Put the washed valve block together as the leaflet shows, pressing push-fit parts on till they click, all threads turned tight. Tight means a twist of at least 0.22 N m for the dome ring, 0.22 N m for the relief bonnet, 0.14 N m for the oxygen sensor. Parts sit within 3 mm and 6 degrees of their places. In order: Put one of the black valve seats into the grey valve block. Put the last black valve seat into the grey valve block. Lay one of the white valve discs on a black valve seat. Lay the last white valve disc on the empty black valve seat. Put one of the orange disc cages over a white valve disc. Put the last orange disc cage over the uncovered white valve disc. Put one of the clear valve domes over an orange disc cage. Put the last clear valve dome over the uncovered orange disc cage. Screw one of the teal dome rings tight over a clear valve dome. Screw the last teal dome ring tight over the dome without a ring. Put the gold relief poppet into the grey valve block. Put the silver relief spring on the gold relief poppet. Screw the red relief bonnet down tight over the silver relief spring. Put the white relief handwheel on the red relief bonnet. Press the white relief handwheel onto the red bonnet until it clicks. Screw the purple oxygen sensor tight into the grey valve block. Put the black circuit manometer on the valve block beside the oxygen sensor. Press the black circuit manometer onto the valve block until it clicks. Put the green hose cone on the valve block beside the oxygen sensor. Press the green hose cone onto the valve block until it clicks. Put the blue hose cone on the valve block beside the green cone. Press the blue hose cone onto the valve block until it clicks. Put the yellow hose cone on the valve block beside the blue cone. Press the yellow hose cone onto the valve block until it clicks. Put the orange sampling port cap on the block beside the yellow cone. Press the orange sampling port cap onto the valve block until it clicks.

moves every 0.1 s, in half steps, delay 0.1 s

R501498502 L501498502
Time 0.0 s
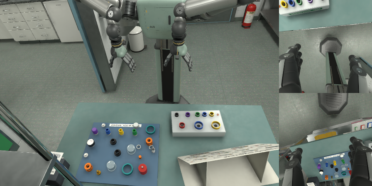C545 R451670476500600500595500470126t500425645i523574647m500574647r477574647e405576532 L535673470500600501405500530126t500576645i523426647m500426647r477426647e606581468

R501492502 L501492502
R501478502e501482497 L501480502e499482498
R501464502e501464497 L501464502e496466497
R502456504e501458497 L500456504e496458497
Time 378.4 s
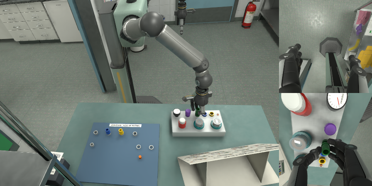C545 R555711412500600503482497598018t500482645i523514646m500518647r477514646e499587433 L559677591499600500487500401126t500576645i523426647m500426647r477426647e548585662

R499508503m500494498
R499508503
R499506503t500504499
R496502502
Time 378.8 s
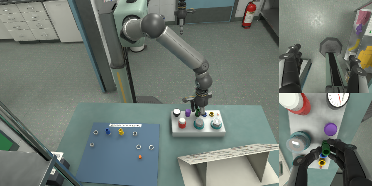C545 R555714412500600503482497598017t500483645i523513646m500518647r477513646e500589433 L559677591499600500487500401126t500576645i523426647m500426647r477426647e548585662

hold
R497498504m500495499
hold
Rt500502499m500496499
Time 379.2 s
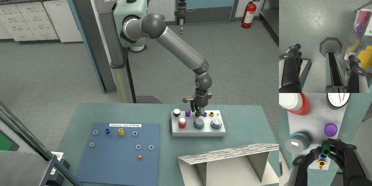C545 R555714412500600503482497598018t500483645i523513646m500518647r477513646e500589433 L559677591499600500487500401126t500576645i523426647m500426647r477426647e548585662

Rt500501500m500498499
Rt500499500m500500499
Ri500501500r500501500
Rt500499500i500502500m500501500r500502500
Rt500498500m500501500
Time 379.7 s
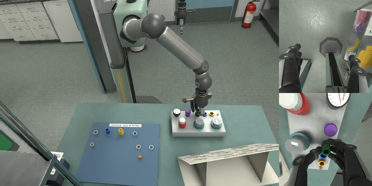C545 R555714412500600503482497598020t500482645i523513646m500519647r477513646e500589433 L559677591499600500487500401126t500576645i523426647m500426647r477426647e548585662

Rt500496500i500504500m500503500r500504500
Rt500493500i500508500m500506500r500508500
Ri500508500m500505500r500508500
Rt500496500m500502500
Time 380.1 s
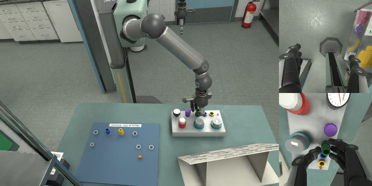C545 R555714412500600503482497598026t500478645i523518646m500522647r477517646e501589433 L559677591499600500487500401126t500576645i523426647m500426647r477426647e548585662

hold
Rm500499500
R498494501t500499500i500502501m500500499r500502501
R498482501t500496499i500505500m500504499r500505500
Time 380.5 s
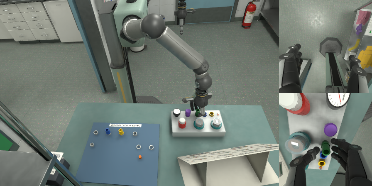C545 R555714412500600503482497598032t500475645i523523646m500524647r477523646e501589433 L559677591499600500487500401126t500576645i523426647m500426647r477426647e548585662

R497468504t500496500m500504500r500505500
R495462509
R494464516497500499500t500498500
R490478531496500500500
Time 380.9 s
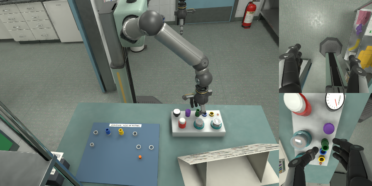C545 R555708413501600503482497598039t500471645i523528646m500528647r477527646e498586434 L559677591499600500487500401126t500576645i523426647m500426647r477426647e548585662

R489492538495500503500
R491504533496500502500
R494512520
R496516511
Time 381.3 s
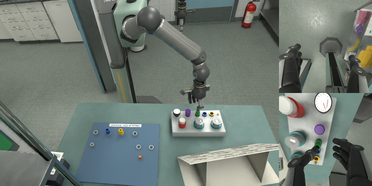C545 R554707419500600500482500598040t500470645i523528646m500528647r477528646e497583435 L559677591499600500487500401126t500576645i523426647m500426647r477426647e548585662

R497518504
R497522504
R499530503
R497536504
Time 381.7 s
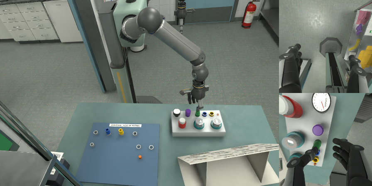C545 R553709420501600498482502598039t500471644i523528646m500528647r477528646e498584435 L558677591499600500487500401126t500576645i523426647m500426647r477426647e548585661

R497542504t500499502
R497542504
R497542504510498502500
Rt500498504
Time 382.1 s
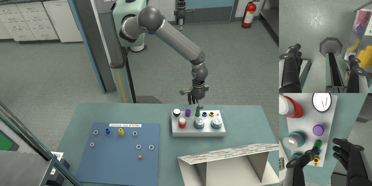C545 R554709420501600495483505598038t500472642i523528646m500528647r477528646e499584435 L558677592499600500487500401126t500576645i523426647m500426647r477426647e548585661

hold
R495538504t500497505
R495530504t500496505
R497518504t500496505
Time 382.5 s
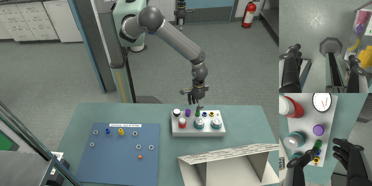C545 R554709420501600494482506598038t500472644i523528646m500528647r477528646e500584436 L558677592499600500487500401126t500576645i523426647m500426647r477426647e548585661

R497504504
R496490502t500500502i500499500m500498500r500499500
R488480499t500504499
R472470498t500503498i500497500r500498500
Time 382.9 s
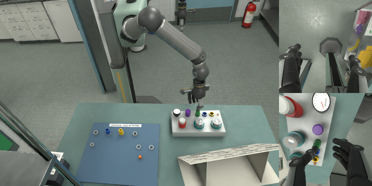C545 R554708420500600497482502598040t500470647i523528646m500527647r477528646e498583436 L559677591499600500487500401126t500576645i523426647m500426647r477426647e548585662

R442472494502504499500i500498500
R415482489502510499500e432482492
R391488485500512500500e418482495
R378492481500514500500e410480501
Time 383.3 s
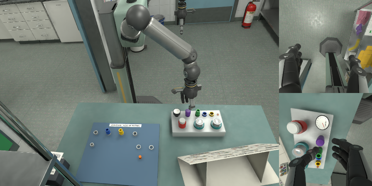C545 R540703418500600500486500599035t500473645i523526646m500526647r477526646e486579434 L559677591499600500487500401126t500576645i523426647m500426647r477426647e548585662

R369500480500516500500e410480507
R367508481500516500500e420480514
R367512481501516502500
R367514481501516502500
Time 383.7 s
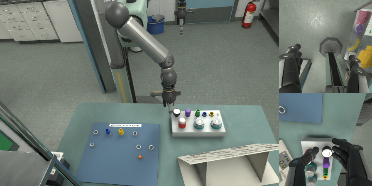C545 R515703414501600500496500600035t500473645i523526646m500526647r477526646e466575436 L559677591499600500487500401126t500576645i523426647m500426647r477426647e548585662

R366514479500516500500
R367514481500516500500
R367514481501516502500e460490519
R366514479499518503500e467492518
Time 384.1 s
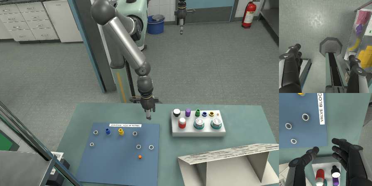C545 R486707409501600500508500600035t500473645i523526646m500526647r477526646e452572440 L559677591499600500487500401126t500576645i523426647m500426647r477426647e548585662

R366514479498518501500e465498515
R367514481500516500500
R367514481500516500500
R369514480500516500500
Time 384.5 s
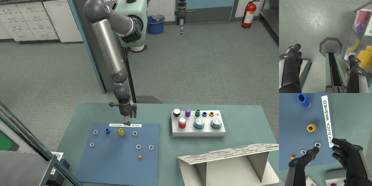C545 R454710404500600500522500598035t500473645i523526646m500526647r477526646e444571444 L559677591499600500487500401126t500576645i523426647m500426647r477426647e548585662

R379514482500514500500
R388512484500514500500
R413512488500510500500
R437514492
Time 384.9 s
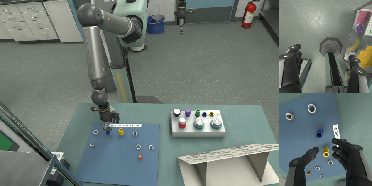C545 R428713400501600500532500595035t500473645i523526646m500526647r477526646e436575444 L559677591499600500487500401126t500576645i523426647m500426647r477426647e548585662

R463518496499502503500
R485520501
R496512500
hold
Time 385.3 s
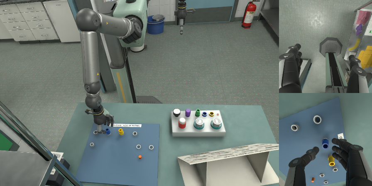C545 R421717399500600500533500594035t500473645i523526646m500526647r477526646e433579442 L559677591499600500487500401126t500576645i523426647m500426647r477426647e548585662

R499498503
hold
hold
hold
hold
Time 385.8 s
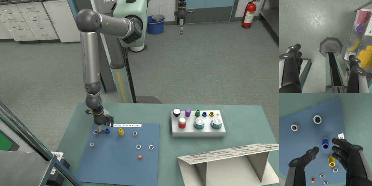C545 R421717399500600500533500594035t500473645i523526646m500526647r477526646e433580442 L559677591499600500487500401126t500576645i523426647m500426647r477426647e548585662

R499514503499500498500
R499530503
R499532503
R498524501
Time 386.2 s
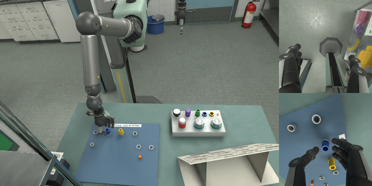C545 R422721399500600500533500594035t500473645i523526646m500526647r477526646e433582440 L559677591499600500487500401126t500576645i523426647m500426647r477426647e548585661

R496512502
R497502504
hold
Rt500502500i500499500m500498500r500499500
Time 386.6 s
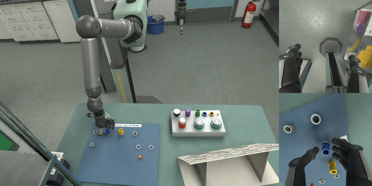C545 R421724399500600500533500594035t500473645i523526646m500526647r477526646e432585439 L559677591499600500487500401126t500576645i523426647m500426647r477426647e548585662

Rt500506500i500495500m500495500r500495500
Ri500492500m500492500r500492500
Rt500505500i500491500m500495500r500490500
Rt500505500i500495500m500495500r500495500
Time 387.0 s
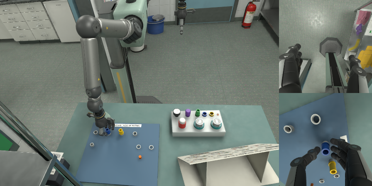C545 R421724399500600500533500594025t500477645i523520646m500520647r477520646e432585439 L559677591499600500487500401126t500576645i523426647m500426647r477426647e548585661

Rt500505500i500496500m500495500r500496500
Rt500504499i500499500m500498500r500499500
Rt500506498i500498499m500496499r500498499
Rt500508497i500497499m500495498r500497499
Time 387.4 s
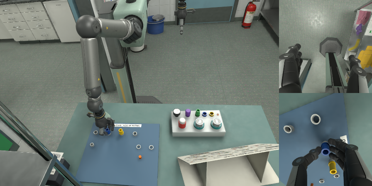C545 R421724399500600500533500594019t500481645i523516646m500518647r477516646e432585439 L559677591499600500487500401126t500576645i523426647m500426647r477426647e548585661

hold
Rt500507498i500497500m500493498r500497500
hold
Rm500491497
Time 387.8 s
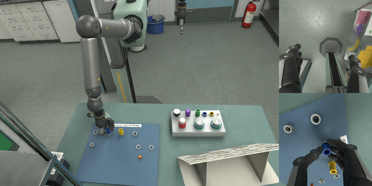C545 R421724399500600500533500594017t500484644i523513646m500519647r477513646e432585439 L559677591499600500487500401126t500576645i523426647m500426647r477426647e548585661

Ri500498499r500498499
R499494503m500490497
R499488503
R496482502
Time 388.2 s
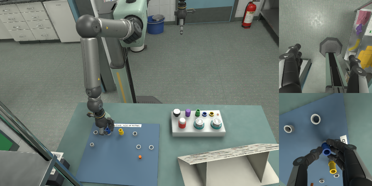C545 R422723399500600500533500594017t500484644i523511645m500518647r477511645e432585439 L559677591499600500487500401126t500576645i523426647m500426647r477426647e548585661

R498478501
R505470502
R518462505
R539454508
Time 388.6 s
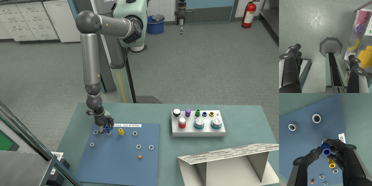C545 R422718399500600500533500594017t500484644i523511645m500518647r477511645e433581441 L559677591499600500487500401126t500576645i523426647m500426647r477426647e548585662

R566450508
R596458510
R617472513
R626482513
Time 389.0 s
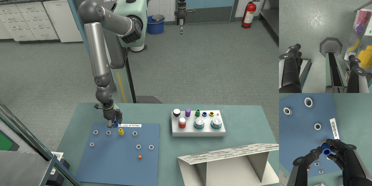C545 R440709401500600499533500594017t500484644i523511645m500518647r477511645e438573445 L559677591499600500487500401126t500576645i523426647m500426647r477426647e548585661

R629484514
R631484515501498502500
R630482513
R630482513
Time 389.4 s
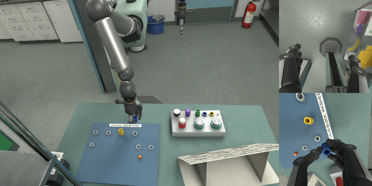C545 R469706403499600500533500594017t500484644i523511645m500518647r477511645e446570444 L559677591499600500487500401126t500576645i523426647m500426647r477426647e548585661

R631484515
R633484514
R632482512
R634482512
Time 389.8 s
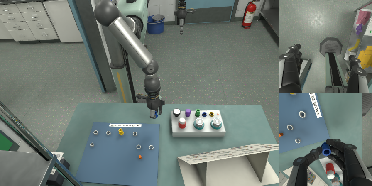C545 R498703406500600500533500594017t500484644i523511645m500518647r477511645e456573439 L559677591499600500487500401126t500576645i523426647m500426647r477426647e548585661

R635484513
R633486514e582528477
R636486515
R633490514
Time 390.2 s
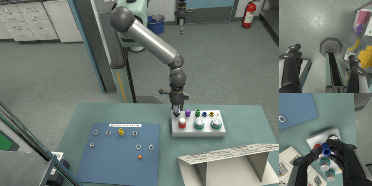C545 R524701408500600500533500594017t500484644i523511645m500518647r477511645e470578433 L559677591499600500487500401126t500576645i523426647m500426647r477426647e548585662

R633494514
R624500514e612520516
R609506515e604518524
R577522512e578526514
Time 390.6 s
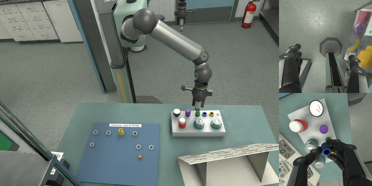C545 R556701410500600500533500594017t500484644i523511645m500518647r477511645e493583433 L559677591499600500487500401126t500576645i523426647m500426647r477426647e548585662

R542536509e553532504
R517536503499500498500e532528498
R503526501e519520498
Re508510498
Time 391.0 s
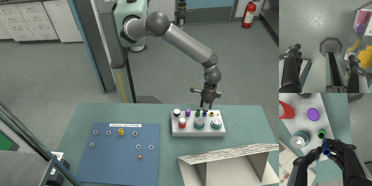C545 R565708411500600500533500594017t500484644i523511645m500518647r477511645e505589435 L559677591499600500487500401126t500576645i523426647m500426647r477426647e548585662

hold
hold
R497498504
Rm500489496
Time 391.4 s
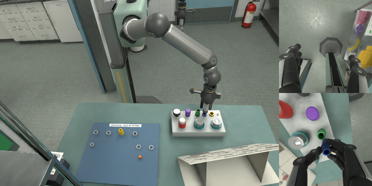C545 R565709411500600500533500594017t500484644i523511645m500518647r477511645e505590435 L559677591499600500487500401126t500576645i523426647m500426647r477426647e548585662

hold
hold
R498498501504500498500
R499500498513500494500
R497504499514500491500
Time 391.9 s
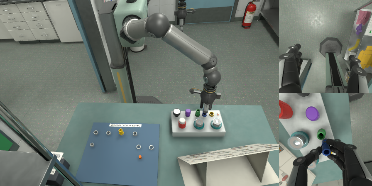C545 R565709411501600501533499594017t500484644i523511645m500518647r477511645e505590434 L559677591499600500487500401126t500576645i523426647m500426647r477426647e548585662

R497508499
R498508501
R499508503
R500510504
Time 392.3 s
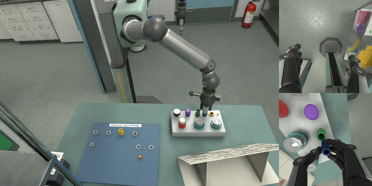C545 R565711411504600507533492594017t500484644i523511645m500518647r477511645e502593432 L559677591499600500487500401126t500576645i523426647m500426647r477426647e548585662

R497510504
R496508502
R498508501
R499506503
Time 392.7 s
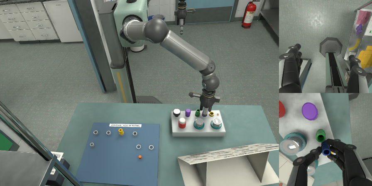C545 R565714411504600507533492594017t500484644i523511645m500518647r477511645e503594431 L559677591499600500487500401126t500576645i523426647m500426647r477426647e548585662

hold
hold
hold
Rt500504499m500492497
Rt500501500m500497499
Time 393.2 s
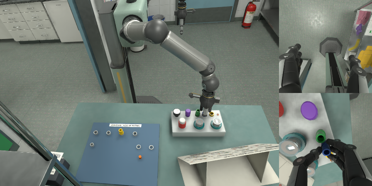C545 R565715411504600507533492594016t500484644i523511645m500518647r477511645e503595431 L559677591499600500487500401126t500576645i523426647m500426647r477426647e548585662

Rt500499500m500501500
Ri500501500r500501500
Rt500499500i500502500m500501500r500502500
Rt500499500
Rt500497500i500504500m500503500r500504500
Rt500493500i500508501m500506500r500509501
Ri500509501m500504500r500509501
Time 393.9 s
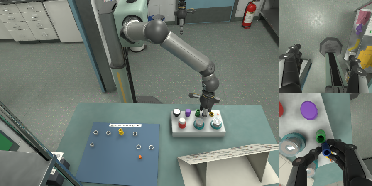C545 R565715411504600507533492594021t500481645i523513645m500520647r477513645e503595431 L559677591499600500487500401126t500576645i523426647m500426647r477426647e548585662

Ri500507501m500502500r500507501
Ri500505501m500499500r500504501
hold
R498494501t500498500i500503500m500501499r500503500
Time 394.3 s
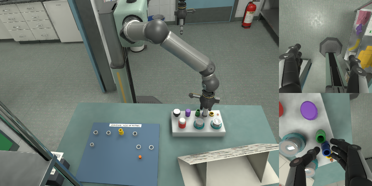C545 R565715411504600507533492594031t500475645i523522646m500524647r477522646e503595431 L559677591499600500487500401126t500576645i523426647m500426647r477426647e548585662

R498482501t500495500i500505500m500504499r500506500
R497468504m500504500
R498460510498500501500
R501462517497500504500
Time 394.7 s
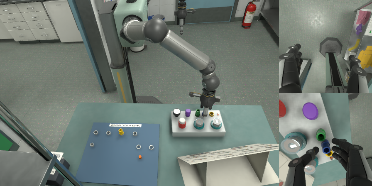C545 R565713411504600507533492594035t500473645i523526646m500526646r477526646e502593432 L559677591499600500487500401126t500576645i523426647m500426647r477426647e548585662

R507476530494500505500m500501500
R510492540490500507500
R507504534491500504500
R503512521495500503500
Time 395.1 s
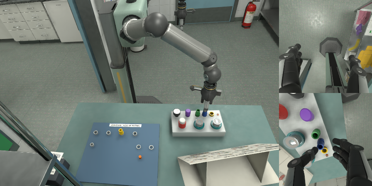C545 R566707416501600502533497594040t500470645i523527646m500528647r477528646e505589435 L559677591499600500487500401126t500576645i523426647m500426647r477426647e548585662

R500518509
R499520503
R499526503
R501534502t500500501
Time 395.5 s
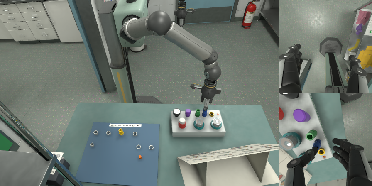C545 R567709419500600499534501594040t500470644i523527646m500528647r477528646e507589436 L558677591499600500487500401126t500576645i523426647m500426647r477426647e548585661

R498542501
R497546499t500501502
R496534502
Rt500498503
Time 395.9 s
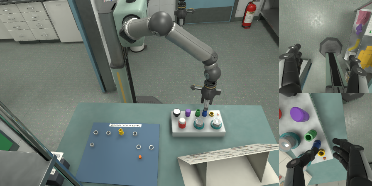C545 R567711419499600497534503594038t500472643i523527646m500528647r477528646e510590437 L559677592499600500487500401126t500576645i523426647m500426647r477426647e548585661

Rt500497504
hold
R496532502t500496505
R496522502
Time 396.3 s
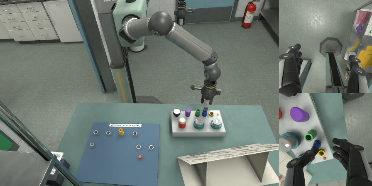C545 R568711419499600496534504594038t500472643i523527646m500528647r477528646e510591437 L558677592499600500487500401126t500576645i523426647m500426647r477426647e548585661

R496510500
R496494500t500496504
R494480501t500498502i500499500m500498500r500499500
R487468500t500501500i500498500r500497500
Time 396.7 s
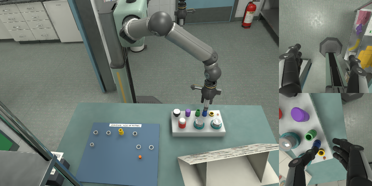C545 R568710419499600498534502594038t500472645i523527646m500528647r477528646e508590437 L559677591499600500487500401126t500576645i523426647m500426647r477426647e548585661

R475462499t500500499m500498500
R447472496t500501498
R422480489t500501499
R398482480e416480482
